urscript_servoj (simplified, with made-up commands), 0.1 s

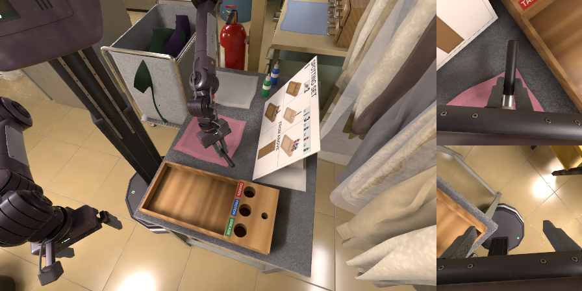R joints -4 -2 -9 103 -16 -100 24, 421 -138 181, 0 0 -100, 0 -100 0, 110. L joints -25 51 -30 107 -5 -49 59, 317 300 65, 36 11 -93, 2 -99 -11, 17. Torso joints 946. Base. Camera 671 108 701, -50 25 -83, 52 85 -6
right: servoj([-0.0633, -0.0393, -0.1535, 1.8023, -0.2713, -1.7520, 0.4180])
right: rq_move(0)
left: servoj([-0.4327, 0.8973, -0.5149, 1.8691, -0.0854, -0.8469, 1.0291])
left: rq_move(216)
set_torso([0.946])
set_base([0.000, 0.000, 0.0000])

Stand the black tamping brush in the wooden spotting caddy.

right: servoj([-0.0630, -0.0393, -0.1527, 1.8011, -0.2714, -1.7514, 0.4174])
left: servoj([-0.2852, 0.9363, -0.6558, 1.9060, -0.0061, -1.0003, 0.7901])
left: rq_move(254)
set_base([0.000, 0.000, 0.0004])
